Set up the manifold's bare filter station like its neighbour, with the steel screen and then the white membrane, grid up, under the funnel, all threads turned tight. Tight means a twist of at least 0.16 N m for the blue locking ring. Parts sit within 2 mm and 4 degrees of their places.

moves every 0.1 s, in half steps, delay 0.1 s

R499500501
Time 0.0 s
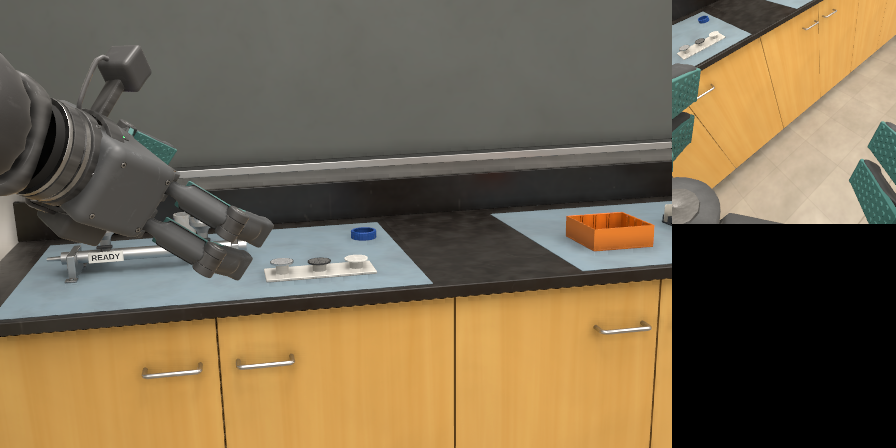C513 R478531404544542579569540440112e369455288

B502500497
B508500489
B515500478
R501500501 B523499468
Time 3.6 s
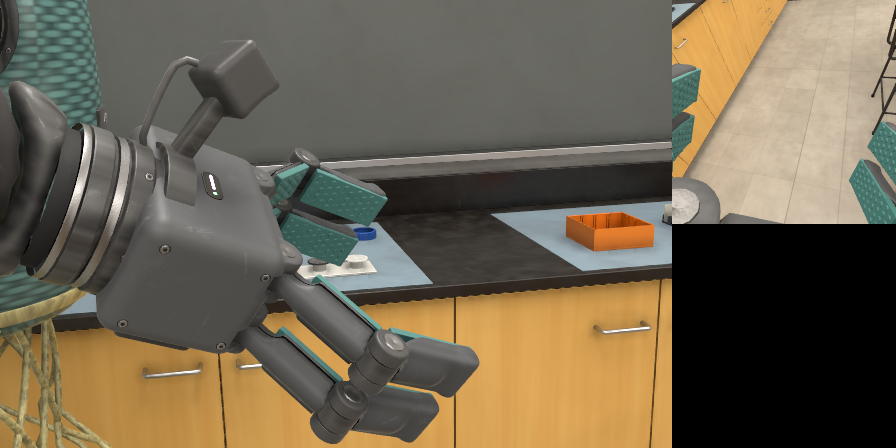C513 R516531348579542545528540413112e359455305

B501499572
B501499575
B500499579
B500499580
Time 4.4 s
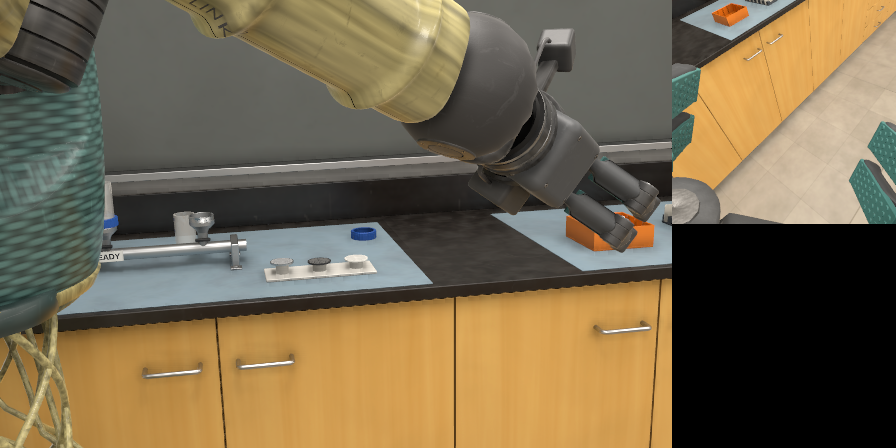C513 R557531421549542576565540436112e436455310

B501499584
B501499584
B501499583
B501498583
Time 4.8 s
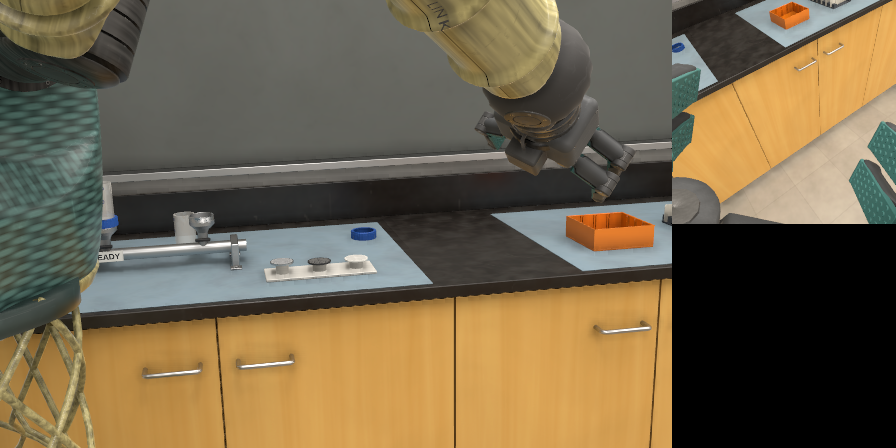C513 R563531466528542586579540454112e474455328

B501498579
B502498577
B502498574
B501498572
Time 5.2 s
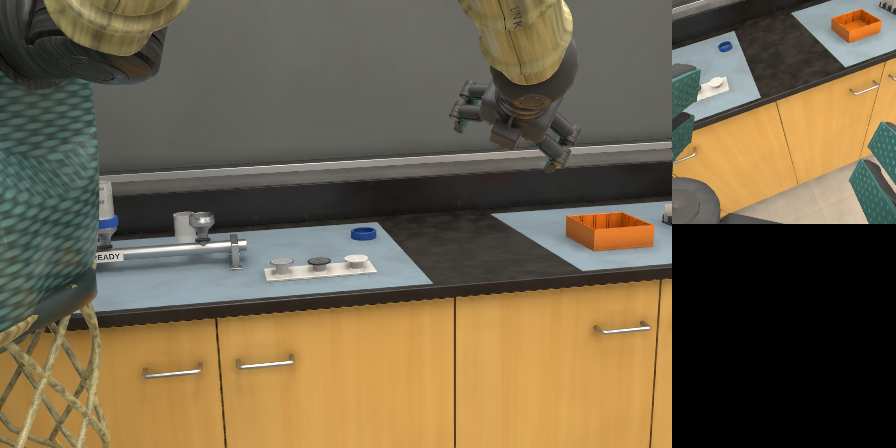C513 R559531508507542591588540475112e506455354

B501498569
B502498564
B502498559
R498498498 B501498555
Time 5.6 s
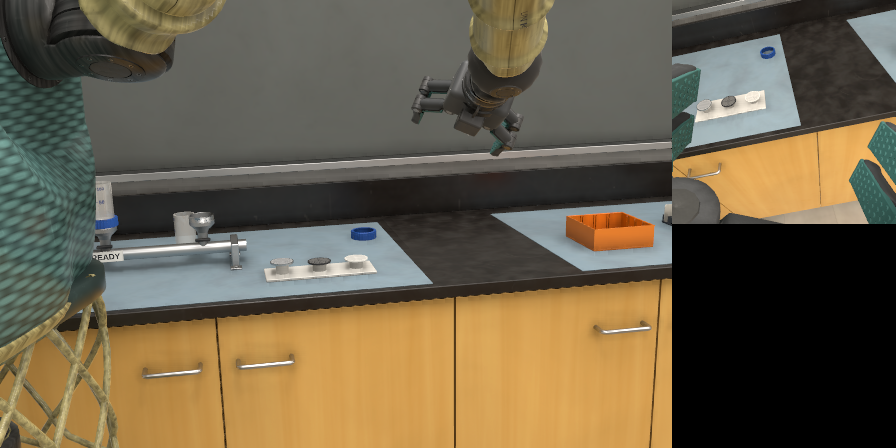C513 R547531543488542590591540493112e527455381

B501498551
R500500498 B502498544
B502498539
B502498535
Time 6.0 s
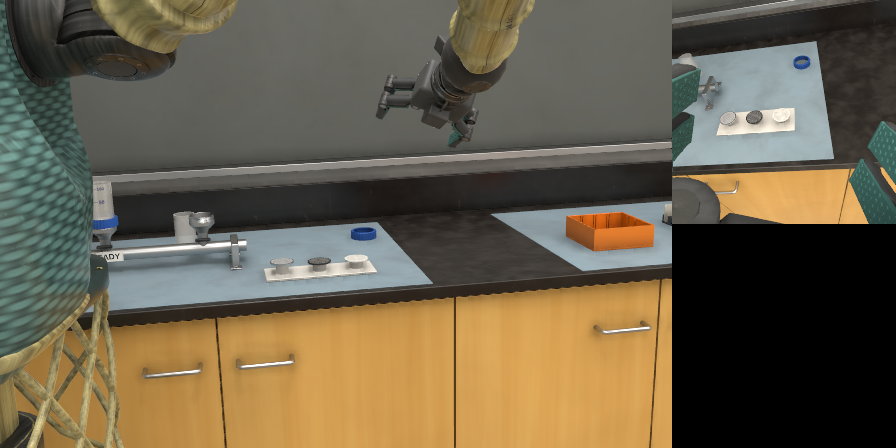C513 R535531565475542587591540507112e539455404

B502497528
R498498498 B501497522
B501497516
R500498496 B501497509
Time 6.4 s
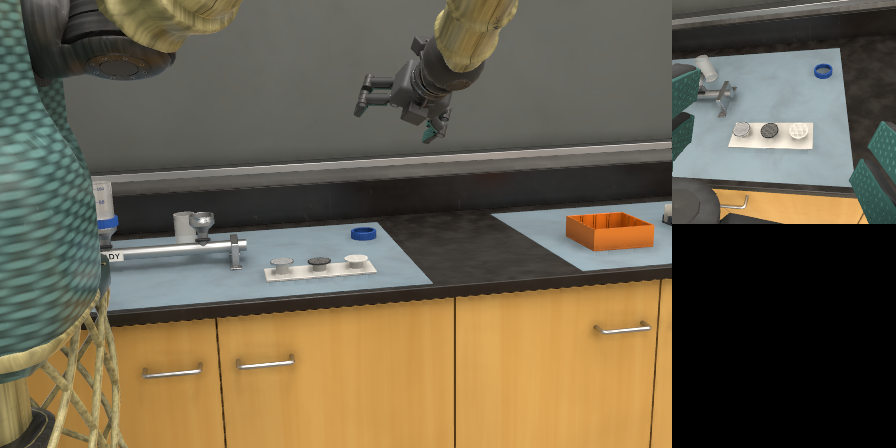C513 R526531577468542585590540514112e544455418

hold
hold
hold
R498500502500500502460 B500500500
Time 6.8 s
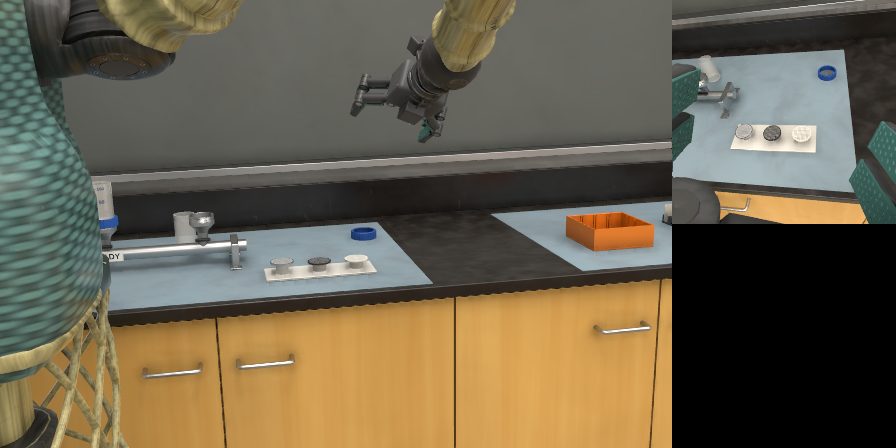C513 R526531578467542585590540515112e545455420

R492502517504502515460
R486506534509504527460
R484508542510506534463
R484510542508506535500
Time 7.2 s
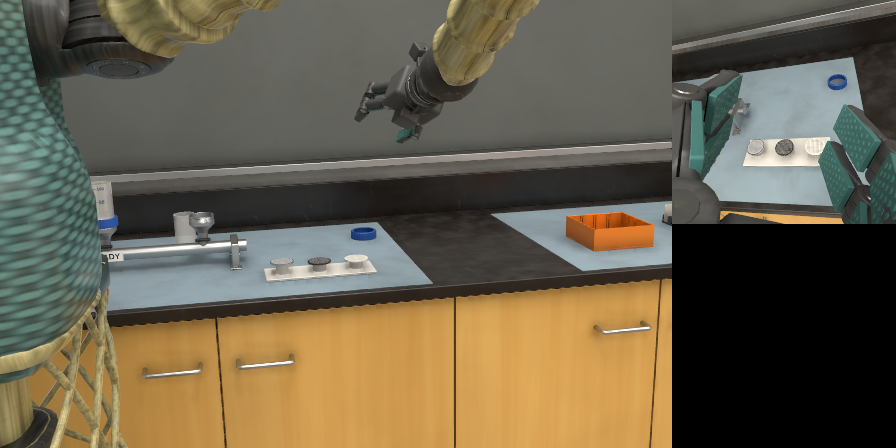C513 R523532583464534587584552515064e548464421

R479508540508506535500
R473506539508506533500
R473508537508508535500
R473510537506508535500
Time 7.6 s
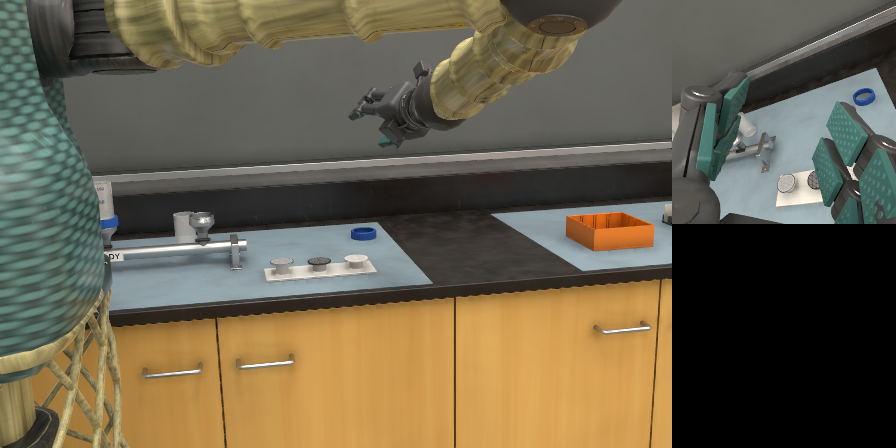C513 R519534593461516591565574515059e554491426

R473510535506508535500e505594521
R473510535504508535500
R472512533502506534500
R470512532499506536500
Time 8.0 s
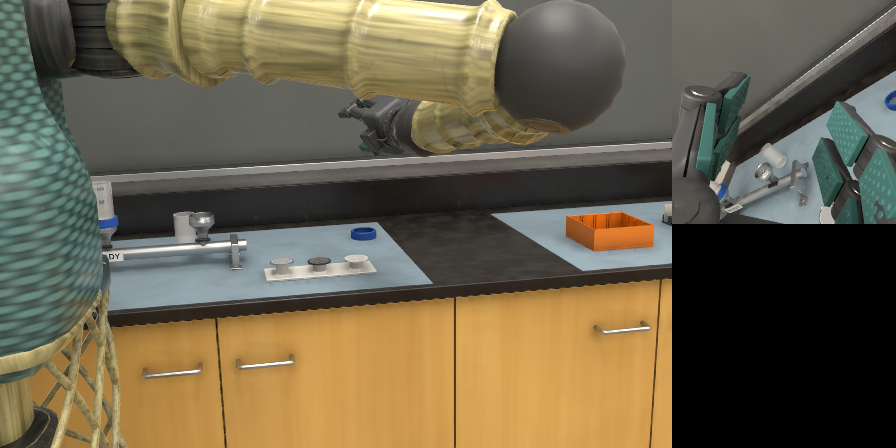C513 R514536600463504593547587515059e554507429

R468514530493508535500
R468514528488508531500
R466516528479506524500
R466518526472504517500
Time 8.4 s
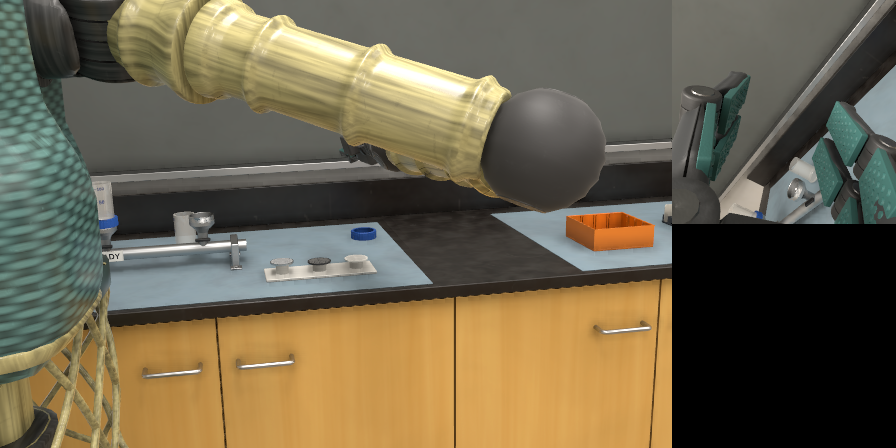C513 R507539607468501595524597507059e552526434

R466520526467500506500
R467520524464498495500
R465522522463496489500
R463524519465494488500
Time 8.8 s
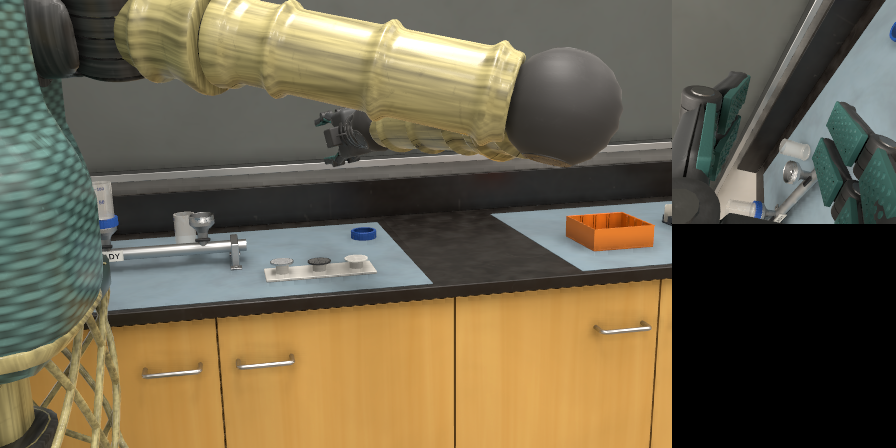C513 R499545613467527590523595480059e562512450

R463526520468492486500
R465526520468492484500
R465528518468492482500
R466528514468492482500
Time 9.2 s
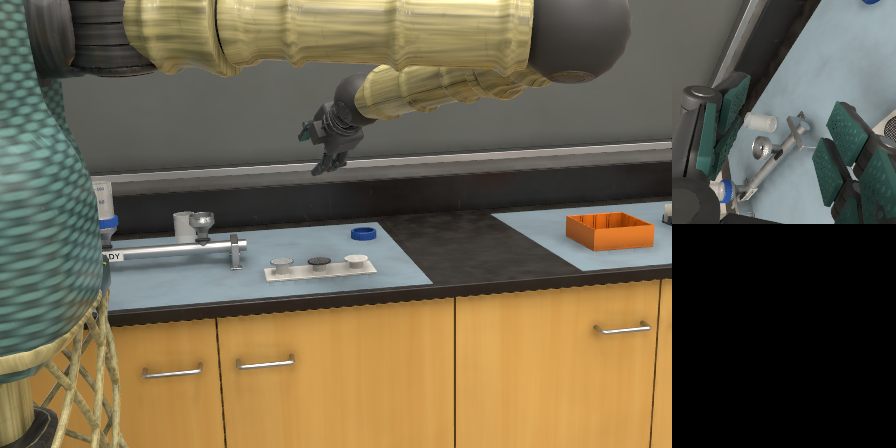C513 R493550616467549580534586462059e568498464

R468530512468492482500
R468532510470492480500
R468534510470490480500
R473534509470490482500
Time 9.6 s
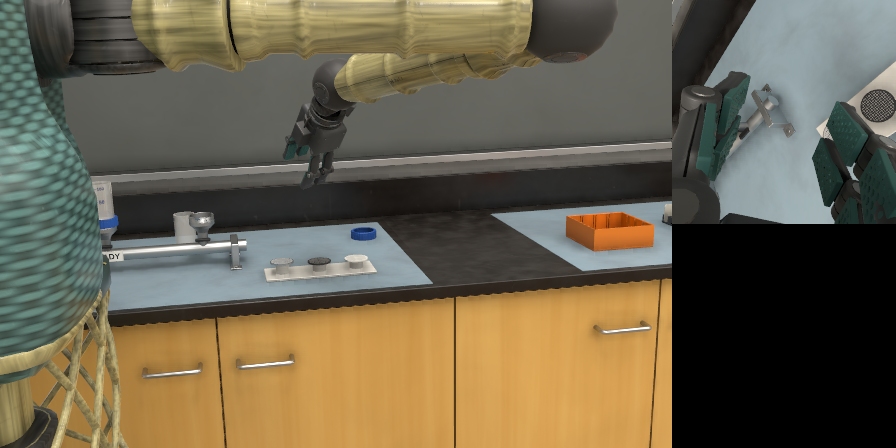C513 R486557619470571564548569446059e570493482

R475536507468492482500
R475538507468492480500
R479540505470490480500
R481542504470490482500
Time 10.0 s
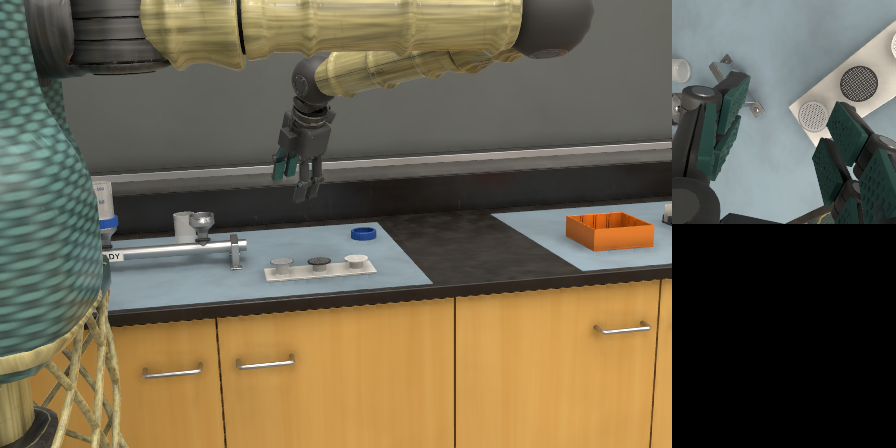C513 R480566620478587544561548436059e570493502

R484542502470492482500
R486542500468492480500
R488544498468492480500
R492544499470492482500
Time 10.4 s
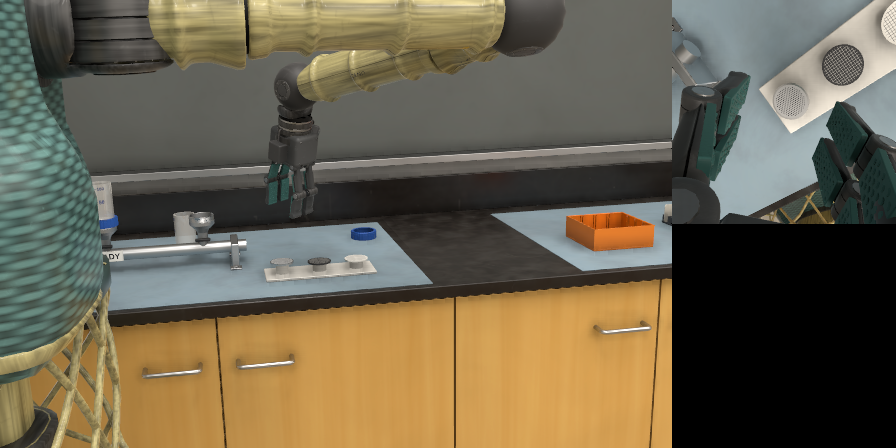C513 R477575621488597521570523433059e566492522

R496542499472492482500
R498536498474492485500
R496522498483496490500
hold
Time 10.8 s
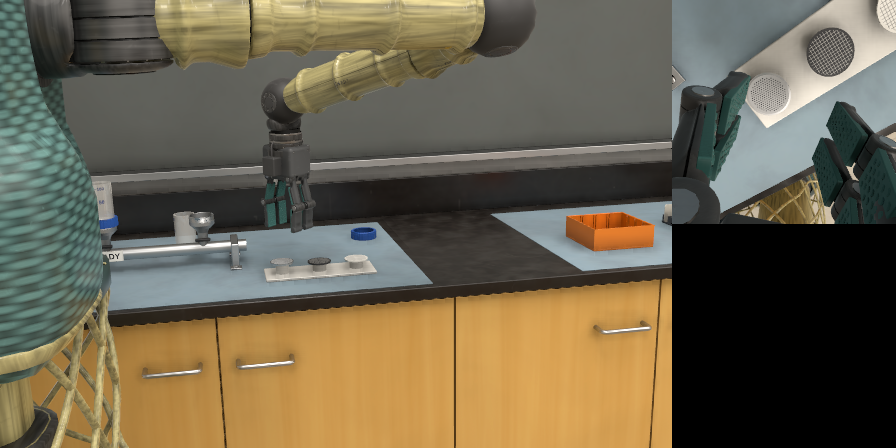C513 R477584620499600501575501434059e561493538

hold
hold
hold
hold
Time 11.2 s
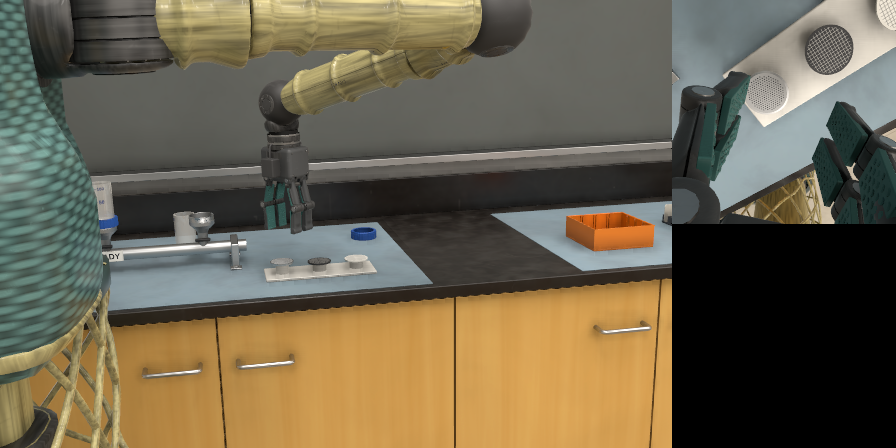C513 R477584620500600500575500434059e560493541

R498500502
hold
hold
R485518504
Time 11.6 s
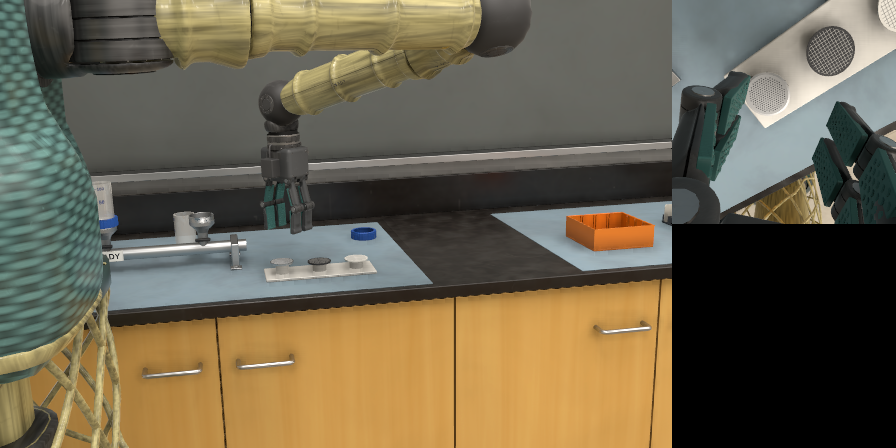C513 R476584621500600500575500434059e560493541

R473538507
R477558507
R487568504
R494558499
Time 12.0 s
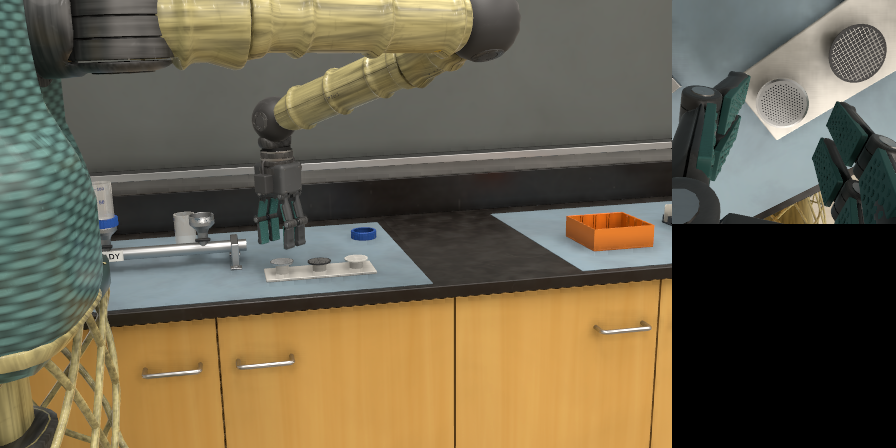C513 R472596622500600500575500434059e557495548

R498542498
R498522500
hold
hold
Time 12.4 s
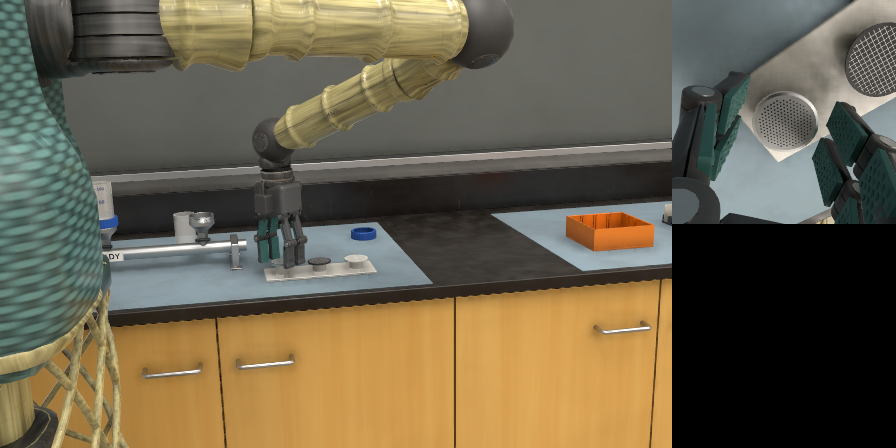C513 R472602622500600500575500434059e556497550

hold
hold
hold
R498498498
hold
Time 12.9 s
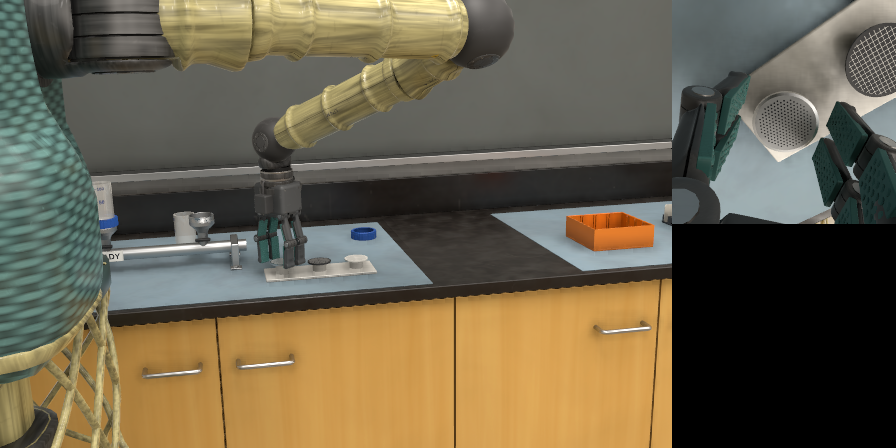C513 R472602622500600500575500434059e556497550

hold
hold
R500498500500500500483
hold
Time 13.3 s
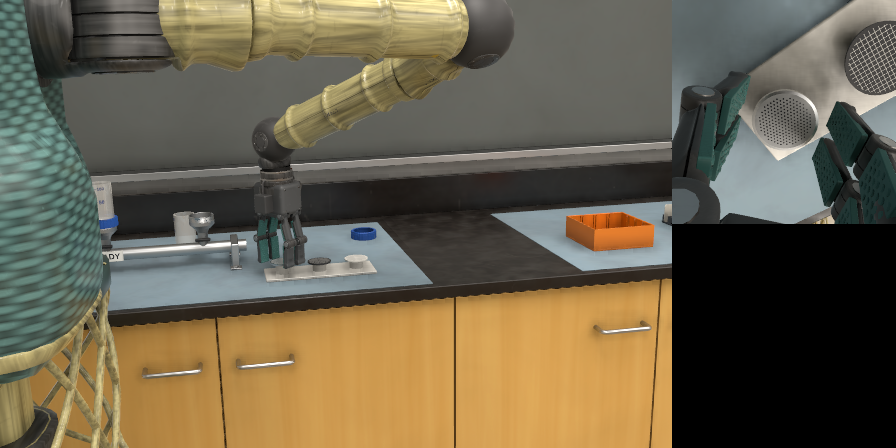C513 R472601622500600500575500434055e556497549

hold
hold
R498498500
R498484500e503500494
R498468500e505500489
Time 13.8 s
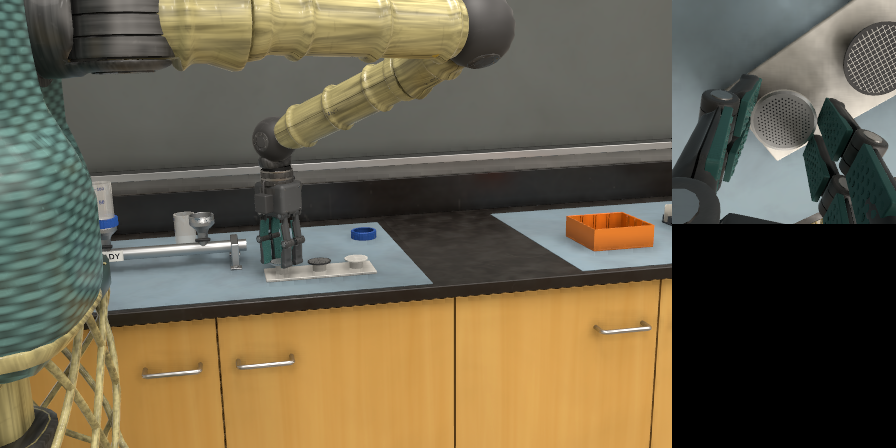C513 R472601622500600500575500434044e556497549

R498458500e508492487
R492456501
R474456513
R453456524
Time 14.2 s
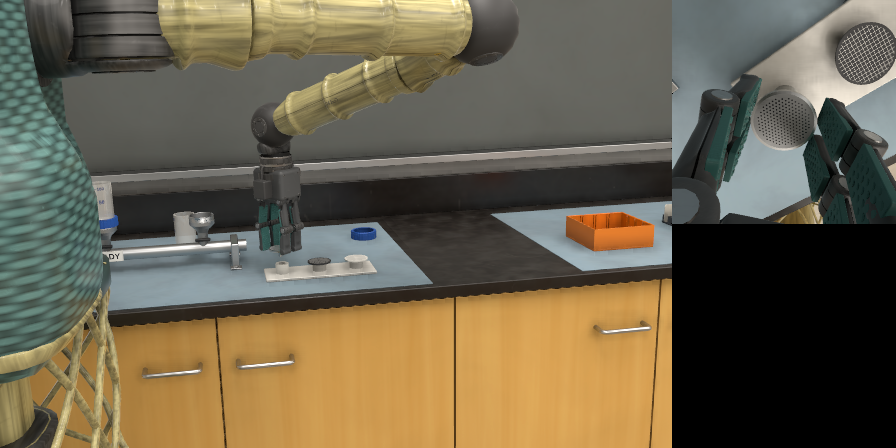C513 R472593622500600500575500434044e557495547

R433458534
R422454540
R418454542
R416456542e451494570
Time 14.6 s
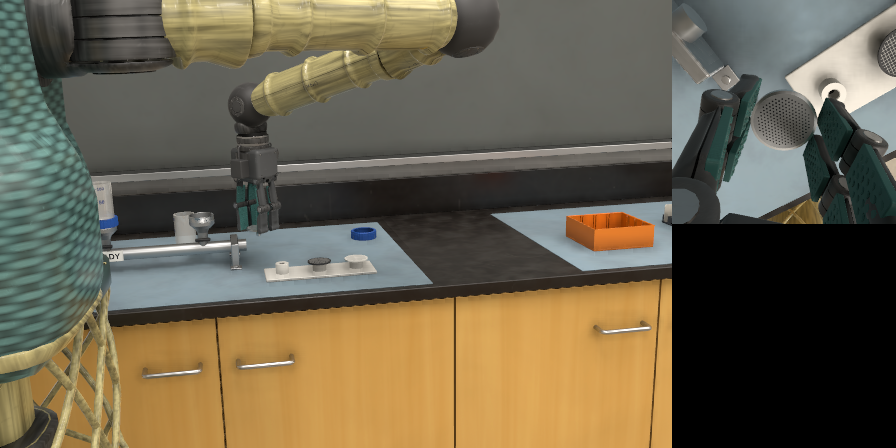C513 R459584629500600500575500434044e551492559

R418458540e449492570
R418460540e447490568
R418460542e441486567
R423464539
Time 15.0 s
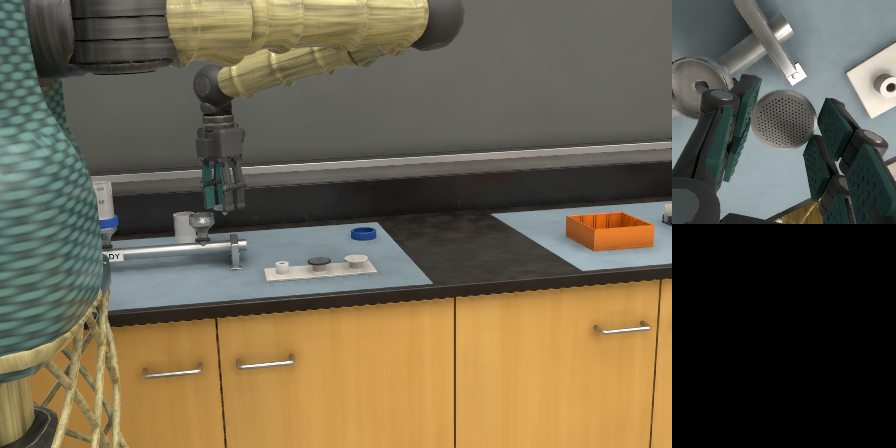C513 R441574638500600500575500434044e539490574

R438470530
R457478521
R479490509
hold
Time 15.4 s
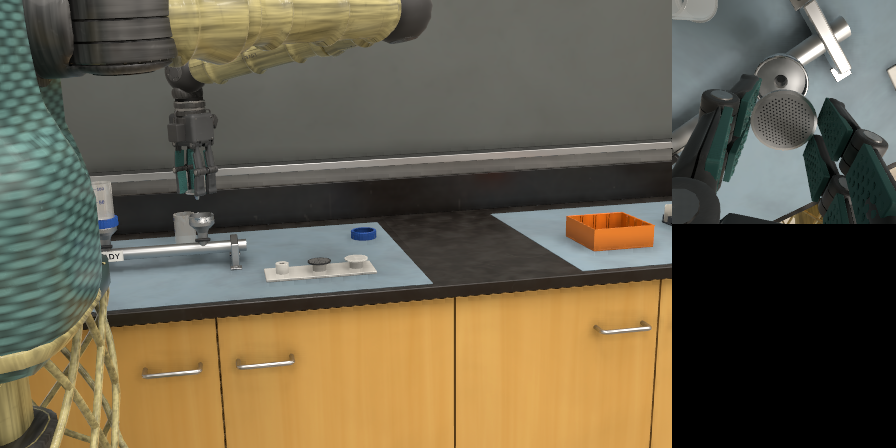C513 R427568645500600500575499434044e529487585

hold
hold
hold
R507512507
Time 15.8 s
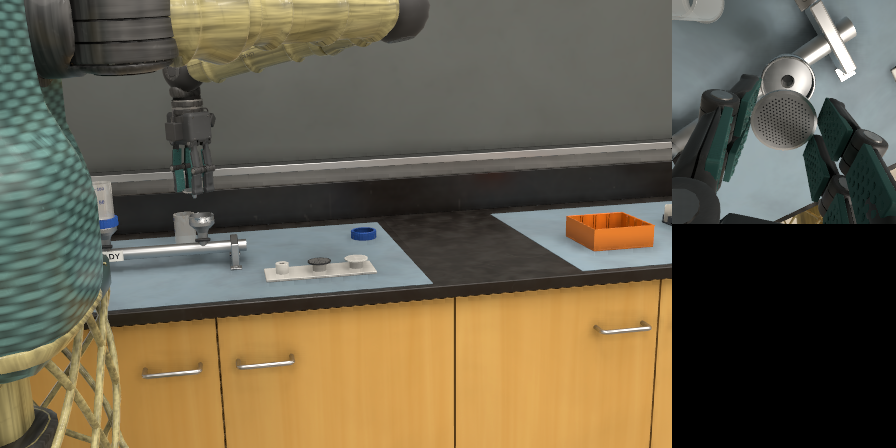C513 R427568645500600500575500434044e528487585

R512528514
R511542511
R505546505
R502544500
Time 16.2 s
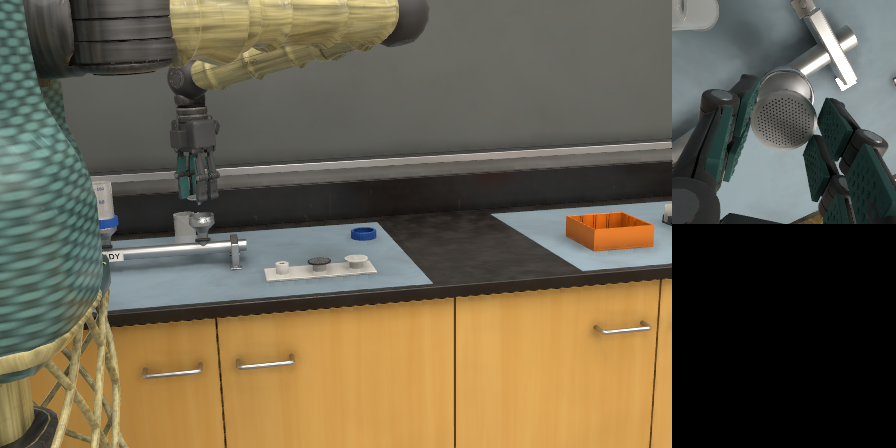C513 R428573647500600500575500434044e528489586

R498534498e500520500
R498516498e500512500
R500504500e498506500
hold
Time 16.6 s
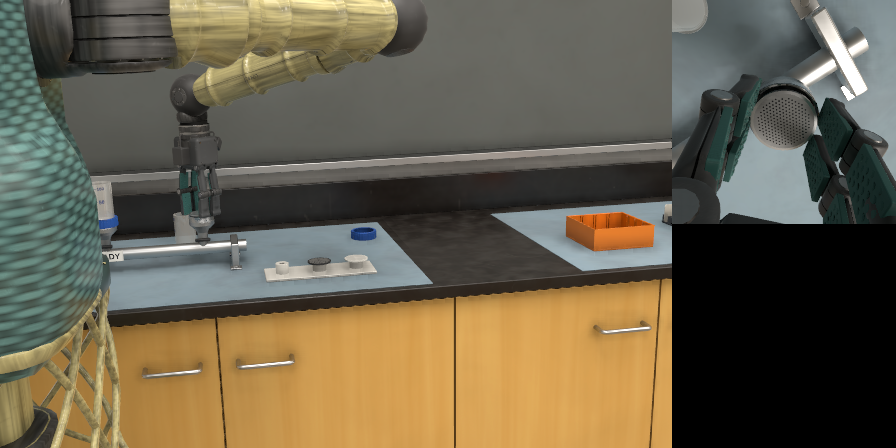C513 R429581647500600500575500434044e528492586

hold
R498500498500500500515
hold
hold
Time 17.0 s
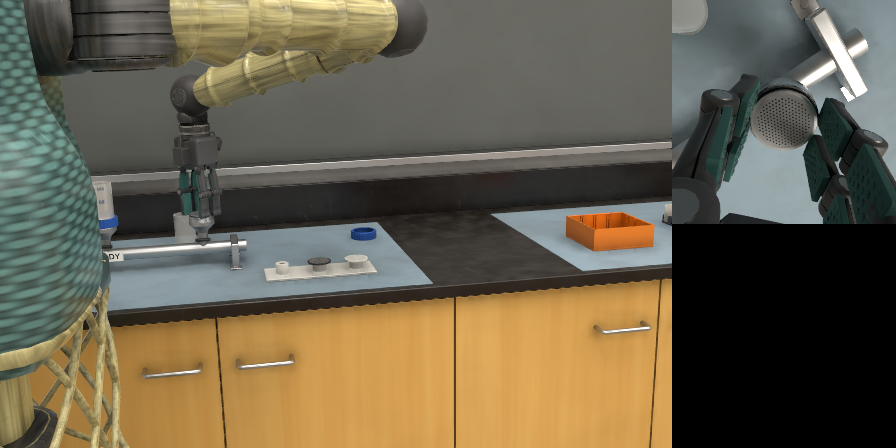C513 R429581647500600500575500434046e528493586

hold
R500496500
R508486497
R523476495
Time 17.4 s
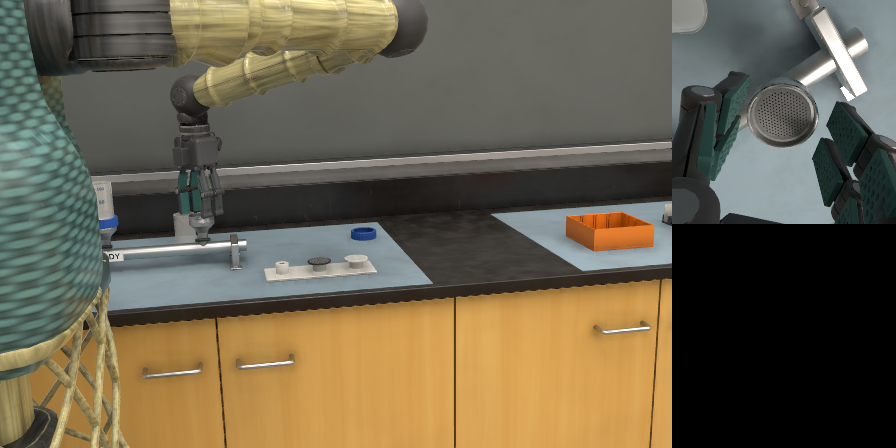C513 R429581647500600500575500434060e528493586

R552474488
R579480482500502500500
R596488478500504500500
R598494476e562502427
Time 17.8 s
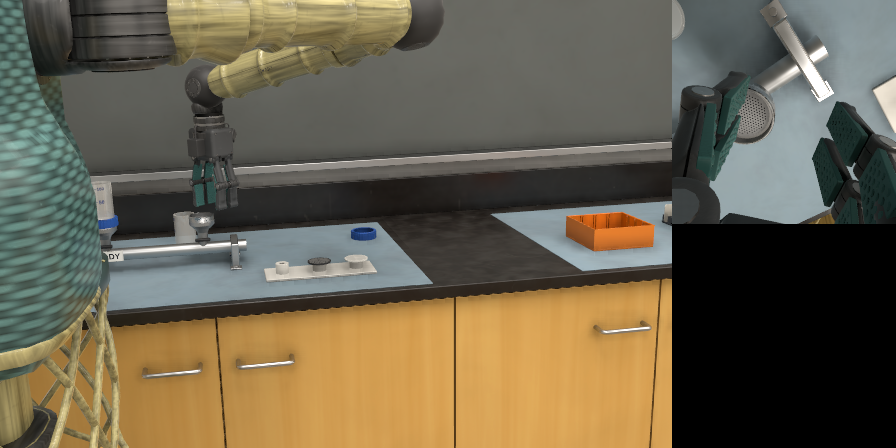C513 R440576645500600500575500434060e536490578

R600502476500502500500e558508423
R600506476500504500500e554506424
R600510476e550502426
R600516474500504498500e544506425
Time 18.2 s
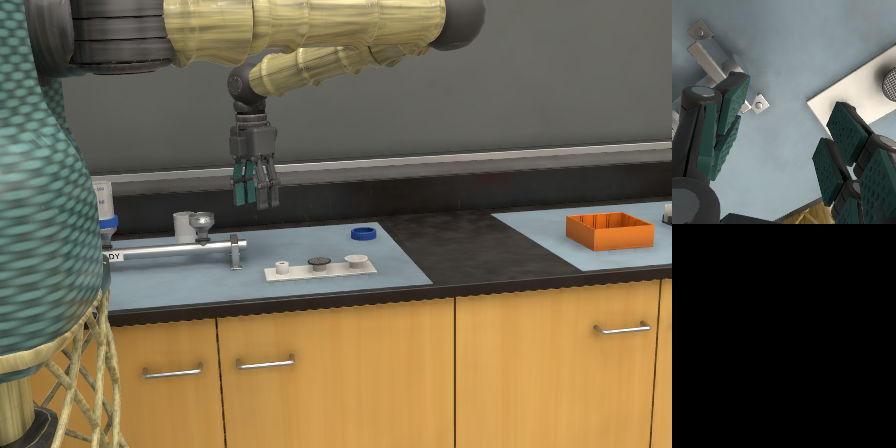C513 R462576640499600500573501432060e549490561

R598520476
R598524476498504500500
R596528478
R596532478500502498500
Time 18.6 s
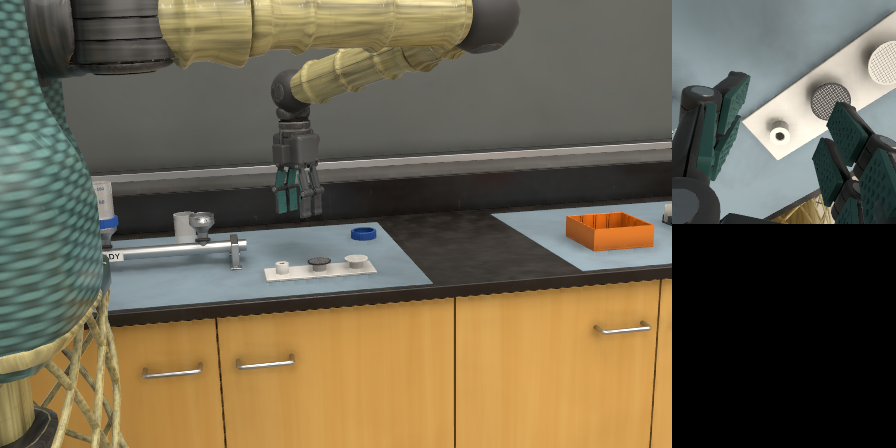C513 R484580635500600500571500430060e558491545

R590536477500504498500
R585536479
R567530484
R546522488500502500500
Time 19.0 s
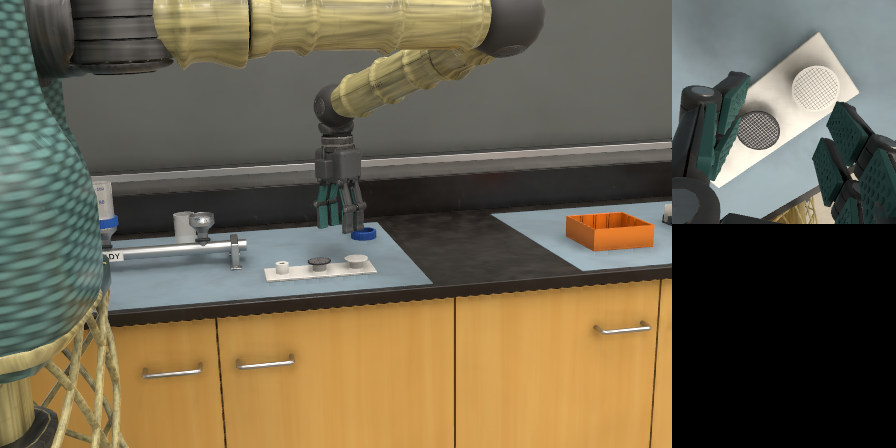C513 R504588630500600500570500428060e563493532

R523512495
hold
R498498500
hold
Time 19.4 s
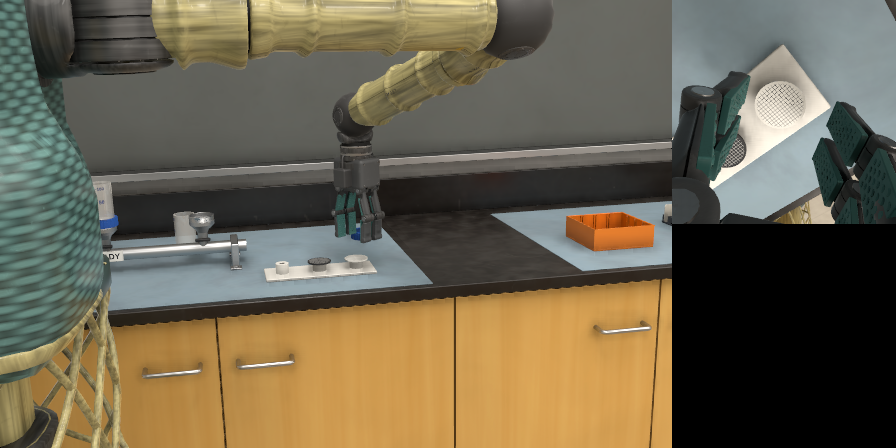C513 R511592629499600500569500428060e564493529

R498502498
R492522497
R488544496
R490550497
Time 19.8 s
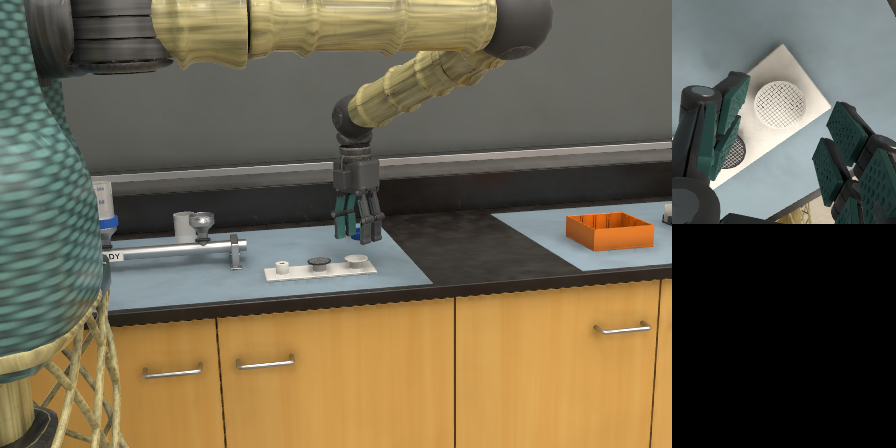C513 R510593628500600500569500428060e564493529

R494544497
R498524498e498514504
R500506498e500510498
hold
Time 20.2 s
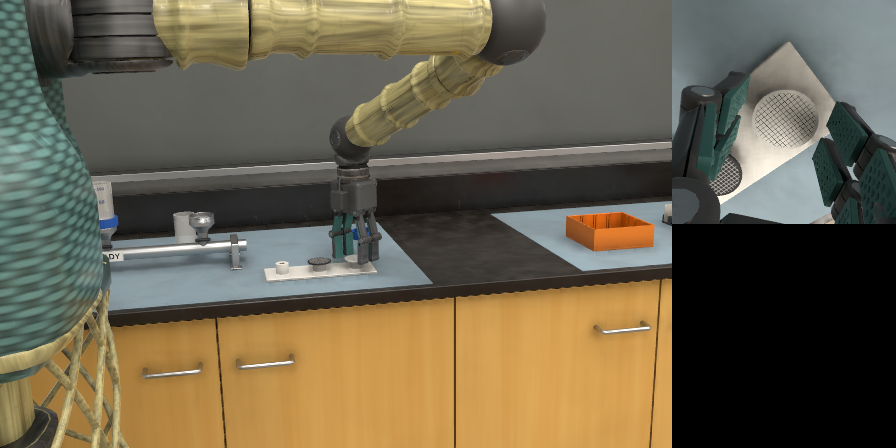C513 R509603628500600500569500428060e563496532

hold
hold
hold
R498498500500500498483
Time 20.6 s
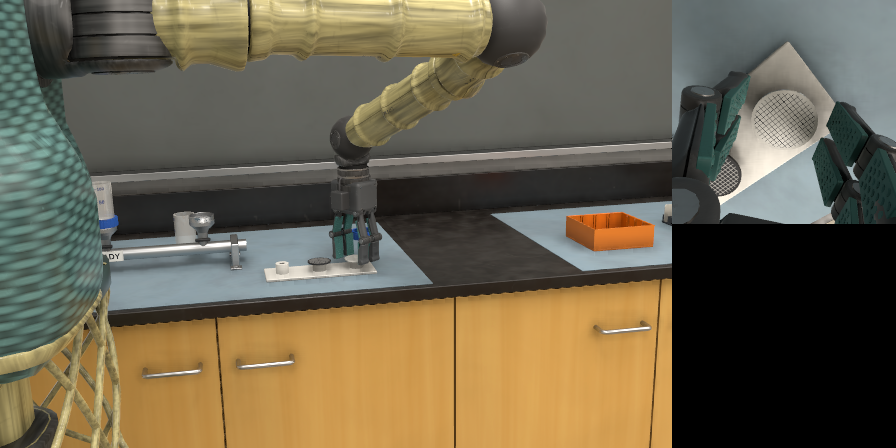C513 R509603628500600500569500428060e563496532

hold
R498500500500500500500
hold
R494490499
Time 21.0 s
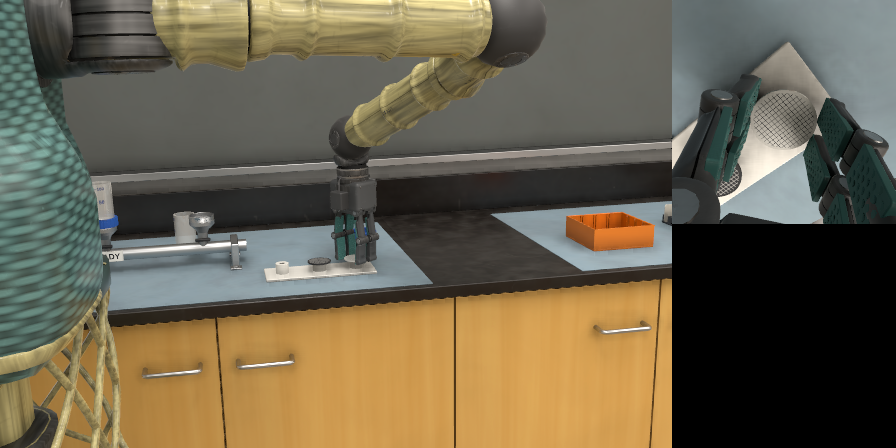C513 R509602628500600500569500428045e563496532

R486474502500500500497
R465458508
R438450512
R415448517
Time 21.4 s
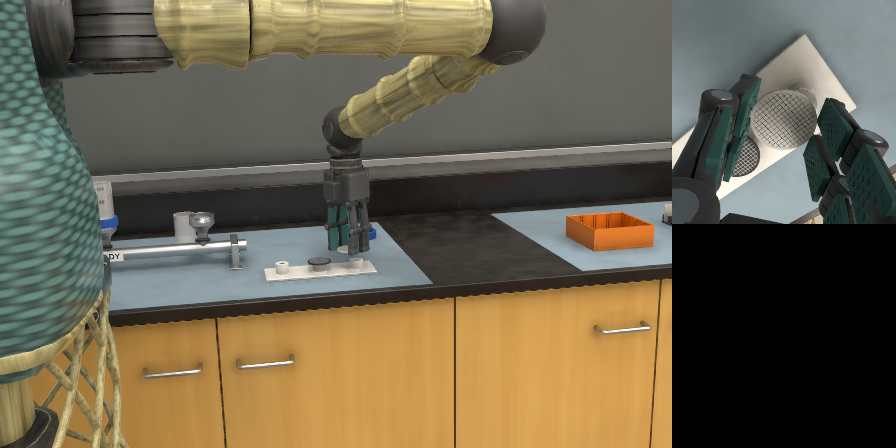C513 R504596629500600500569500428045e563495533

R405450520
R401452520
R401456518e472492561
R399458519e468498564
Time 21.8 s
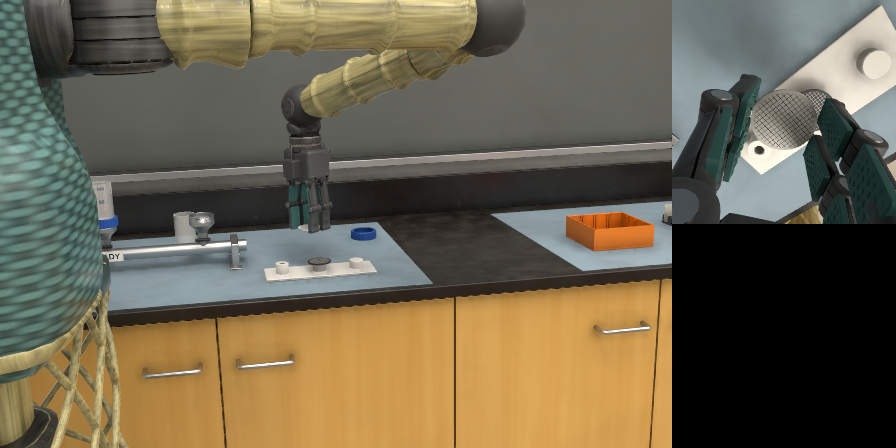C513 R483586633500600500569500428045e559493544

R399460519
R397462521
R397464521
R397468519
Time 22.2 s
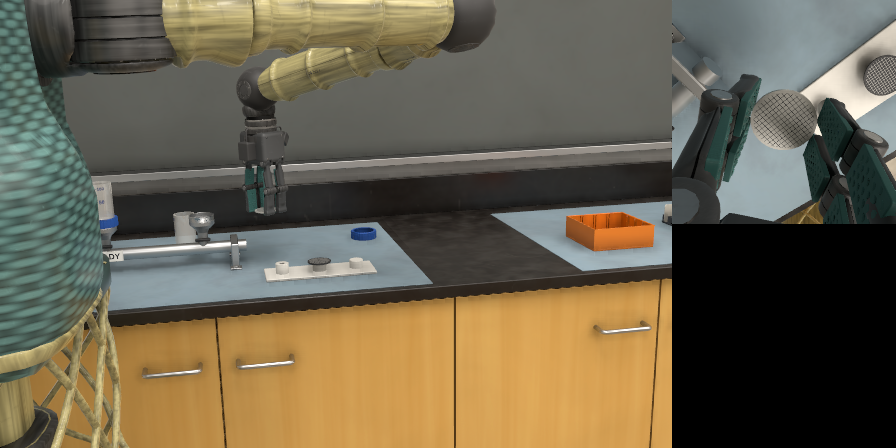C513 R462577637501600500569500428045e551491559

R395470519
R396470521e442494573
R396472521e439496569
R407480518e444496561
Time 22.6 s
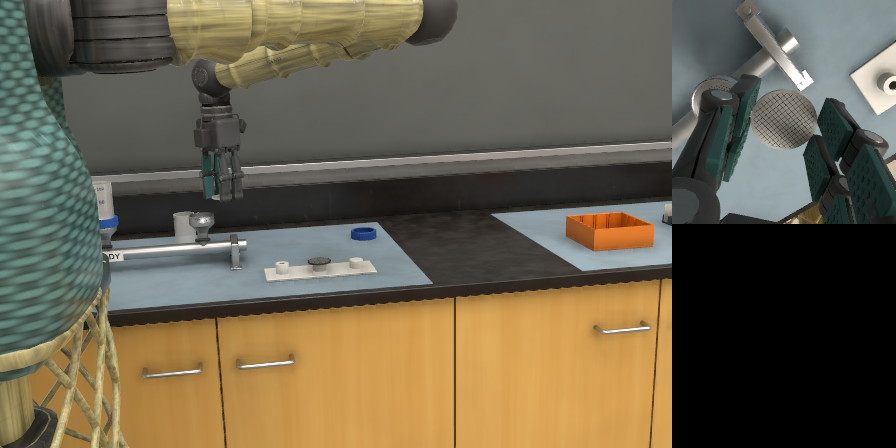C513 R439570642501600500569499428045e539488575

R430486513
R457490509
R482498502
hold
